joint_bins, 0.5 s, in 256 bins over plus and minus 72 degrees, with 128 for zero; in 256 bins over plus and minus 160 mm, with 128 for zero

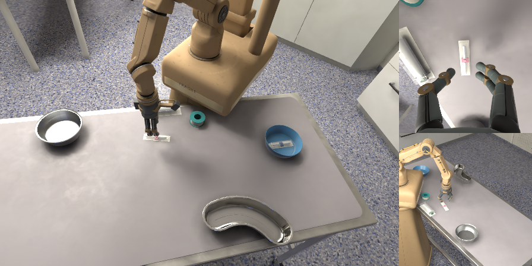R joints 3 47 106 4 34 -54, 359 9 871, -4 11 -99, 87 50 2, 35, tips 0 -25 122, 10 24 123, -10 24 123. Torso joints 500. Camera 749 339 1529, -55 -24 -80, -52 85 11

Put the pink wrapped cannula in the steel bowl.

128 144 122 136 117 125 83 128 128 128 128 128 128 128 128 128 128
